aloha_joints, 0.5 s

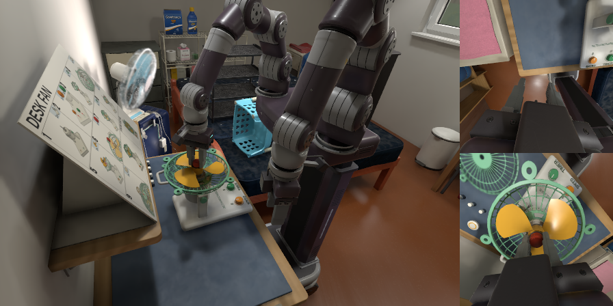R joints -29 29 29 85 0 37 158, 429 13 241, -1 0 -100, -77 64 1, 27. L joints 25 2 36 114 0 28 -43, 319 311 283, -1 0 -100, -31 -95 1, 45. Torso joints 805. Base. Camera 605 650 754, -34 -74 -58, -93 37 6
[0.439, 0.028, 0.634, 1.994, -0.001, 0.492, -0.753, 0.48, -0.498, 0.504, 0.513, 1.481, 0.008, 0.647, 2.759, 0.29, 0.805, 0.000, 0.000, 0.000]

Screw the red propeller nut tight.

[0.439, 0.029, 0.634, 1.993, -0.001, 0.493, -0.752, 0.48, -0.497, 0.505, 0.512, 1.480, 0.010, 0.649, 2.892, 0.42, 0.805, 0.000, 0.000, 0.000]
